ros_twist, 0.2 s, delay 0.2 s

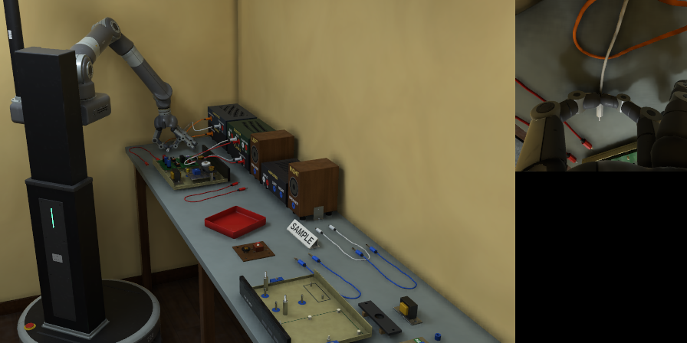R 642 -63 813, 2 -7 -100, 32 -94 7, 0, tips 0 -13 158, 30 122 159, 0 8 160, -30 121 160. Base. Camera -2004 -1590 1860, 87 35 -36, 37 -93 0

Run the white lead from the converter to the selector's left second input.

twist: {linear: {x: 0.000, y: 0.001, z: 0.050}, angular: {x: 0.00, y: 0.00, z: 0.00}}
gripper: {position: 0.000}
thumb: {thumb_x: 0.000, thumb_y: 0.007, thumb_z: -0.003}
index: {index_x: 0.000, index_y: -0.025, index_z: 0.017}
middle: {middle_x: 0.000, middle_y: -0.010, middle_z: -0.005}
ring: {ring_x: 0.000, ring_y: -0.023, ring_z: 0.016}
cmd_vel: {linear: {x: 0.000, y: 0.000}, angular: {z: 0.00}}
